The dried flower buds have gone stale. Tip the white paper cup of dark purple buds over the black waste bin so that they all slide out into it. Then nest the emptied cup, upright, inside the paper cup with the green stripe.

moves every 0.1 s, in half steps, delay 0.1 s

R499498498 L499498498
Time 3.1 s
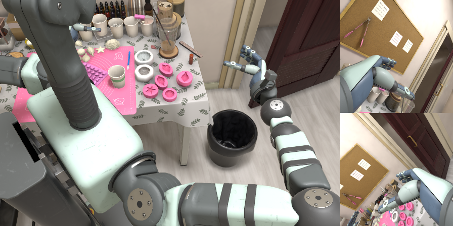C555 R546639396425495566564517575081t513490603i518589604m503590605r489590602e558615280 L433659466596492528529533410081t513510603i518411604m503411605r489410602e352643393

R505492494 L490510509494494502500
R513484489 L475526527487482506500
R523476486 L462540539482474510500
R531468484 L458546545481470512500
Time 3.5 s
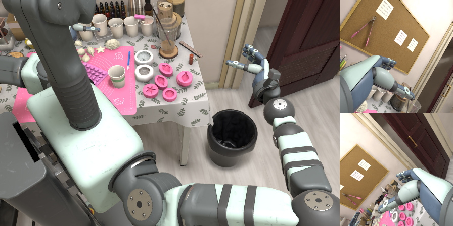C555 R549636395425495565564517575081t513490603i518589604m503590605r489590602e557614278 L429664471592498538537527411081t513510603i518411604m503411605r489410602e352642393

R536464482 L457550549479470513500
R538462480 L454552552479470513500
R540458479 L452556555477470514500
R541458478 L450558556477468514500
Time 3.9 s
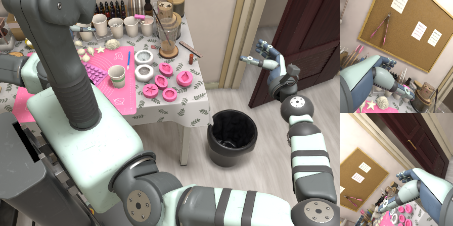C555 R557628391425495566564517575081t513490603i518589604m503590605r489590602e555613275 L419676483582514556554518418081t513510603i518411604m503411605r489410602e353643397

R540458479 L447560559479468513500
R540458479 L446562561479468513500
R538460480 L444564562479470513500
R536462480 L444564562479468513500
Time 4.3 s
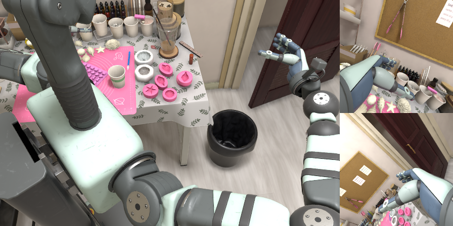C555 R566620387425495566564517575081t513490603i518589604m503590605r489590602e554612272 L407690497565530569570511429081t513510603i518411604m503411605r489410602e355644404

R530466482 L448564561479468513500
R527472485 L453560557481468514500
R518482490 L457554551483472514500
L465544542485476511500
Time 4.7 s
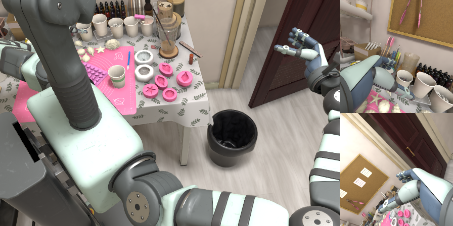C555 R572614384425495566564517575081t513490603i518589604m503590605r489590602e554612272 L396703510545545577583510445081t513510603i518411604m503411605r489410602e359647414

L472534532488480508500
R499498496 L479524521492484507500
L488514510
L494504502
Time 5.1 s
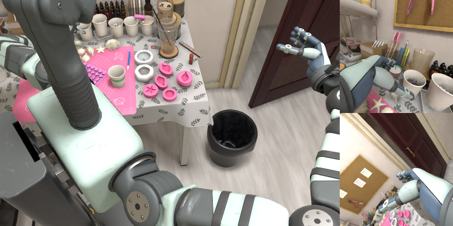C555 R572614385425495566564517575081t513490603i518589604m503590605r489590602e554612272 L391710516534552578588511454081t513510603i518411604m503411605r489410602e362649419

hold
L499496498500498500500
hold
hold
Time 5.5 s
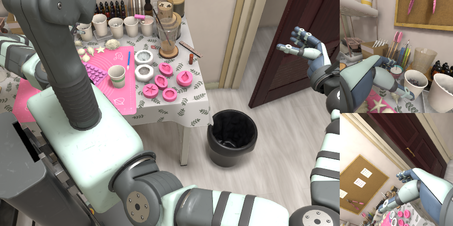C555 R572614384425495566564517575081t513490603i518589604m503590605r489590602e554612272 L391709516534552578589511455081t513510603i518411604m503411605r489410602e362649419

hold
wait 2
R498498494 L498498494
hold
R498498494
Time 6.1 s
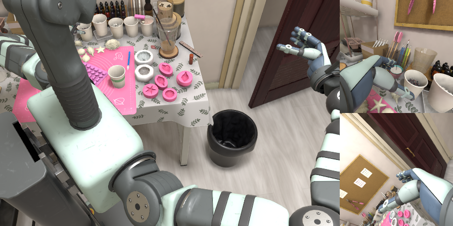C555 R572614384425495566564517575081t513490603i518589604m503590605r489590602e554612272 L391710515534553578589511455081t513510603i518411604m503411605r489410602e362649419

hold
hold
L509512514t500498501i500502501m500502500r500502500
L518524530t500496501m500501500r500504500
L520528536t500484504i500509503m500505501r500503500
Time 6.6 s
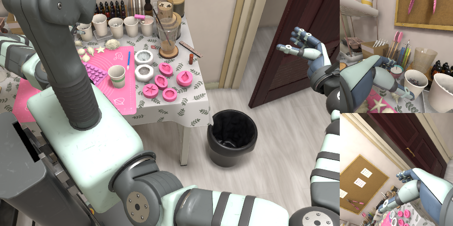C555 R571614384425495566564517575081t513490603i518589604m503590605r489590602e554612272 L392711517534552578589511455081t513509604i518412605m503411605r489411602e365649423

L519526532t500499500i500502500m500502500
L515520529
L513514527
L511510522i500498500
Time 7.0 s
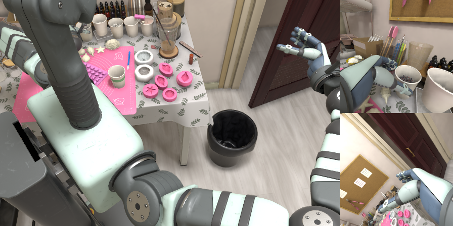C555 R572614384425495566564517575081t513490603i518589604m503590605r489590602e554612272 L396717525534552578588511455079t513506604i518415605m503414605r490413602e372650432

L509504516
L505500509
L501500502498500501500
hold
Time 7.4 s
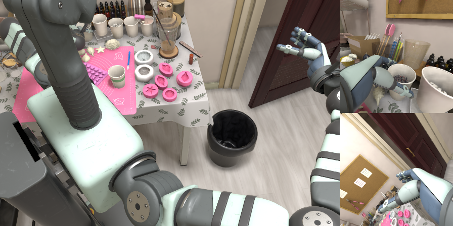C555 R572614384425495566564517575081t513490603i518589604m503590605r489590602e554612272 L398718528534552578588511455081t513507604i518414605m503414605r490413602e375650435

hold
hold
hold
Lt500495500i500502500m500503500r500503500
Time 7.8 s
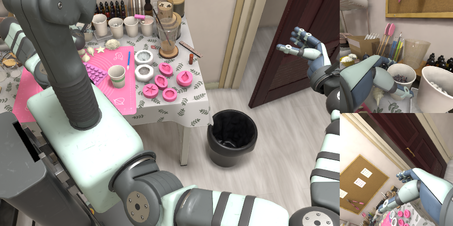C555 R572614384425495566564517575081t513490603i518589604m503590605r489590602e554612272 L398718528534553578588510454081t513507604i518414605m503414605r490413602e375650435

Lt500493500i500503500m500505500r500505500
Lt500494500i500504500m500505500r500505500
Lt500494500i500504500m500505500r500505500
Lt500493500i500504500m500505500r500505500
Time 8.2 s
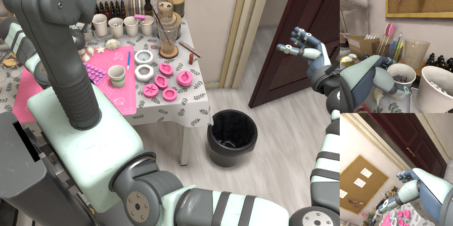C555 R572614384425495566564517575081t513490603i518589604m503590605r489590602e554612272 L398718528534553578588510454068t513499604i518419606m503419605r490419602e375650435

Lt500493500i500504500m500505500r500505500
Lt500494500i500504500m500505500r500505500
Lt500499500i500499500m500505500r500505500
Lm500505500r500505500
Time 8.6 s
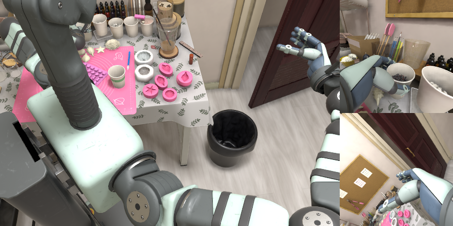C555 R572614384425495566564517575081t513490603i518589604m503590605r489590602e554612272 L398718528534553578588510454060t513496604i518422605m503425605r490426602e375650435

Lt500495500i500502500m500501500r500503500
Lt500493500i500504500m500499500r500501500
hold
Lm500502500
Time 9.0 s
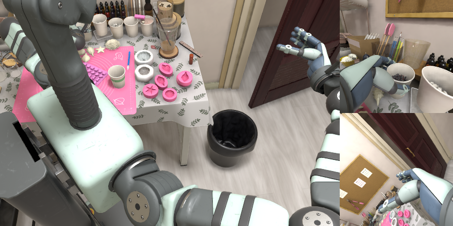C555 R572614384425495566564517575081t513490603i518589604m503590605r489590602e554612272 L398718528534553578588510454058t513494604i518422605m503424605r490428602e375650435

hold
hold
L500478494
L499456490
L498436482
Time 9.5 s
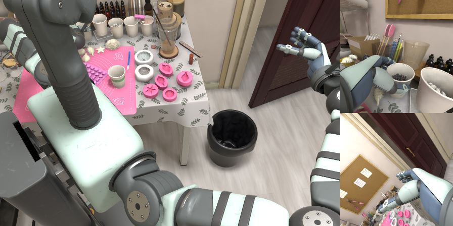C555 R572614384425495566564517575081t513490603i518589604m503590605r489590602e554612272 L398714527534553578588510455057t513493604i518423605m503425605r490428602e372650431

L504424472
L515418453t500495500i500503500m500503499r500501500
L526420435502502499500
L538438421
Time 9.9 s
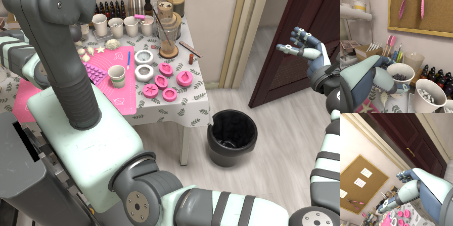C555 R572614384425495566564517575081t513490603i518589604m503590605r489590602e554612272 L401699518534553578588510454055t513493604i518424605m503426605r490429602e362652419

L550456413502502499500
L560468412500504500500
L570476417500508500500
L581482430500510500500
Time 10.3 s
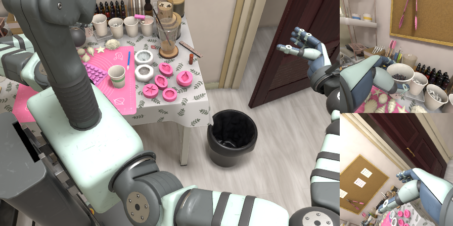C555 R572614384425495565564517575081t513490603i518589604m503590605r489590602e554612272 L413691500536553577587510452055t513492604i518424605m503426605r490429602e359651413

L590490446500512500500
L600500464500518500500e542462573
L603508476500522500500t500495500i500503500m500503500r500502500
L607512479500522500500
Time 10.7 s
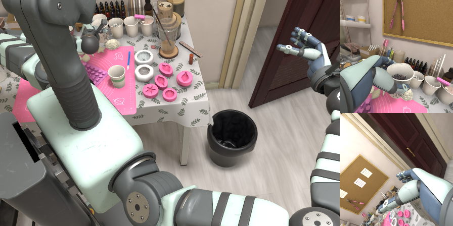C555 R572614384425495566564517575081t513490603i518589604m503590605r489590602e554612272 L434691492545553572581511442054t513492604i518424605m503426605r490430602e366645425

L604508478501524497500
L602508472499526498500
L600508466500526500500
L599508462500526500500
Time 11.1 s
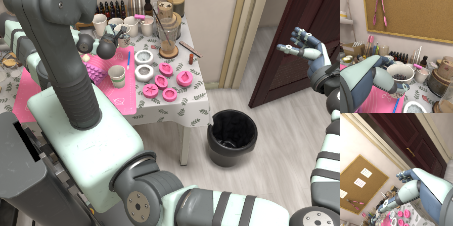C555 R572614384425495566564517575081t513490603i518589604m503590605r489590602e554612272 L456693486557553563569510428053t513492604i518425605m503427605r490431602e378645437

L598508458500526500500
L596506453500526500500
L593504450500526500500
L592504448500528500500
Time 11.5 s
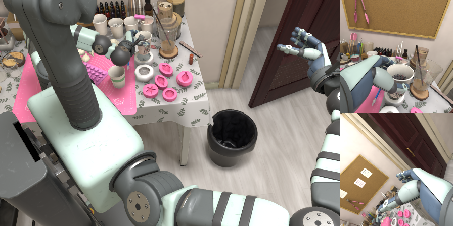C555 R572614384425495566564517575081t513490603i518589604m503590605r489590602e554612272 L478694476568553551554510417052t513491604i518425605m503427605r490431602e392648446

L592504448500528500500e570514530
L590502453499526498500e570516522
L580504460499522498500e564514517
L548502474500514500500e541506510
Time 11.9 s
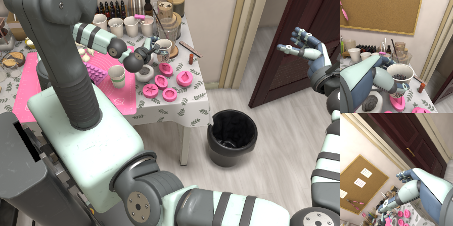C555 R572614384425495566564517575081t513490603i518589604m503590605r489590602e554612272 L497695466576553537538510408052t513491604i518425605m503427605r490431602e407650451

hold
L497498499
hold
L498498501
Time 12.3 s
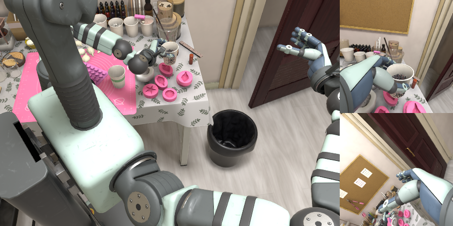C555 R572614384425495566564517575081t513490603i518589604m503590605r489590602e554612271 L499695465577553535536510407052t513491604i518425605m503427605r490431602e408651452

hold
hold
L535502478502504499500
L575504459502506499500
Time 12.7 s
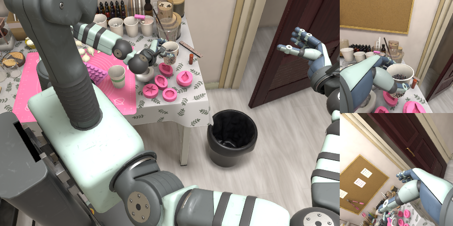C555 R572614384425495566564517575081t513490603i518589604m503590605r489590602e554612272 L502695464577553535535511407051t513490604i518426605m503427605r490431602e411652452

L599504448500508500500
L600502445500506500500
L600498443
L599494441
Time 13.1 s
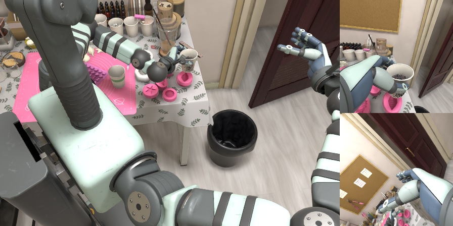C555 R572614384425495566564517575081t513490603i518589604m503590605r489590602e554612272 L523696453579553532531511406051t513490604i518426605m503428605r490431602e431662451

L598492444
L598492444
L597490442500496500500
L596488440500494500500
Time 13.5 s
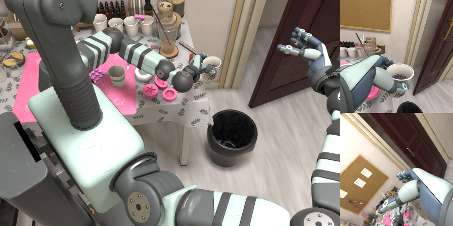C555 R572614384425495566564517575081t513490603i518589604m503590605r489590602e554612271 L544695441578553533532511406051t513490604i518426605m503428605r490431602e453669443

L596484438499494498500
L591480437499494498500
L588476434500492500500
L586474433502490499500
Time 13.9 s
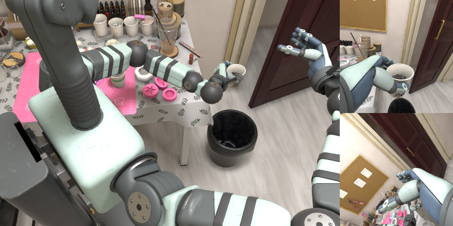C555 R572614384425495566564517575081t513490603i518589604m503590605r489590602e554612271 L564691428576553537537510408051t513490604i518426605m503428605r490431602e475670427

L581470432501490497500t500495500i500503501m500502501r500501500
L573470433499492498500
L558472440500494500500
L542476453500494500500
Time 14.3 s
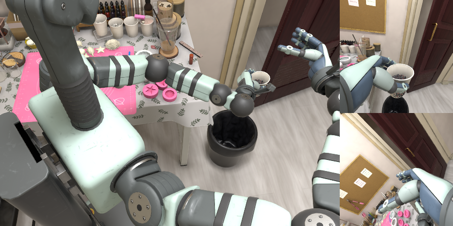C555 R572614383425495566564517575081t513490603i518589604m503590605r489590602e554612271 L581686414574553542543511410050t513490604i518426606m503428606r490432602e490666407

L519486475
L504494492
hold
hold
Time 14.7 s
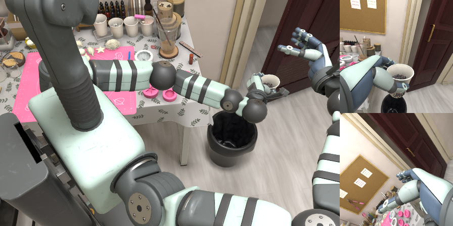C555 R572614384425495566564517575081t513490603i518589604m503590605r489590602e554612272 L584684410573553543545510411050t512490604i518426606m503428606r490432602e493664401

hold
hold
hold
L494496502
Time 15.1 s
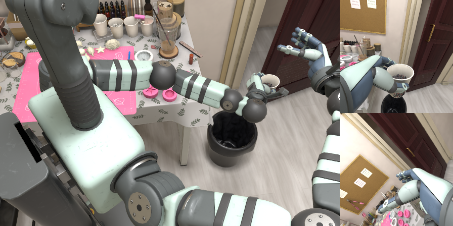C555 R572614384425495566564517575081t513490603i518589604m503590605r489590602e554612271 L584684410573553543545511411050t512490605i518426606m503428606r490432602e493664401

hold
hold
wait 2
R496500499 L498500501
R496504501 L496504501
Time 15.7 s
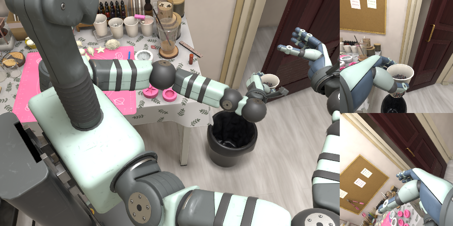C555 R572614384425495566564517575081t513490603i518589604m503590605r489590602e554612271 L583684411573553543545510411050t512489605i518426606m503428606r490432602e493664401

R496512501e503516503 L496512499e503512495
R496520501e501526504 L496518501e503520495
R496524499e501532504 L498524501e503528495
R496528499e501534504 L498528501e503532495
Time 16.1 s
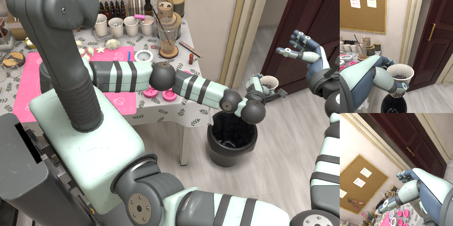C555 R572617384425495566564517575081t513490603i518589604m503590605r489590602e554616271 L583687411573553543545510411049t512489605i518426606m503428606r490432602e493668401

R496536499e501540504 L496538499e501538496
R496542499e503544503 L496542499e501542496
R496548501e503546503 L496548501e500546494
R498550501e504546505 L496548501e500544494
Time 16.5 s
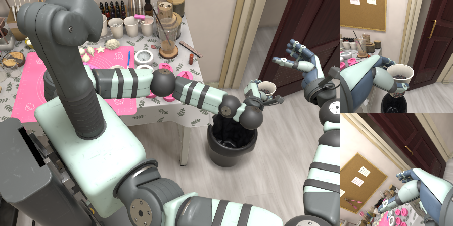C555 R572626384425495566564517575081t513490603i518589604m503590605r489590602e554625271 L583696411573553543545510411049t512489605i518426606m503428606r490432602e493677401

R498546501e503544503 L496544501e503542495
R496540499e501542504 L496540501e503540495
R496540499e501544504 L496540501e503542495
R496540499e501546504 L496540499e503544495
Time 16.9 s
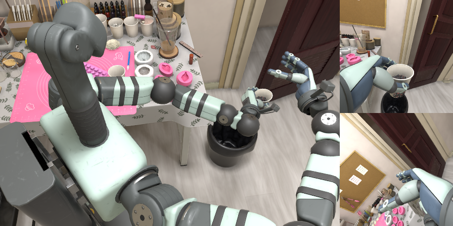C555 R572636384425495566564517575081t513490603i518589604m503590605r489590602e554634271 L583706411573553543545511411049t512489605i518426606m503428606r490432602e493686401

R496544501e503548503 L496544499e503546495
R496540501e503546503 L498542501e501544496
R496542499e503544503 L498540501e503542495
R496540499e501542504 L496538501e503542495
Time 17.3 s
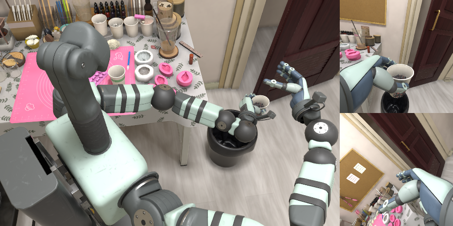C555 R572645384425495565564517575081t513490603i518589604m503590605r489590602e554643271 L583715411573553543545510411049t512489605i518426606m503428606r490432602e493695401

R496542499e501544504 L496540499e501542496
R498540501e501544504 L496540501t501496500e501542496
R498540501e503544503 L496540501e503542495
R498534501e501540504 L496536501e501538496
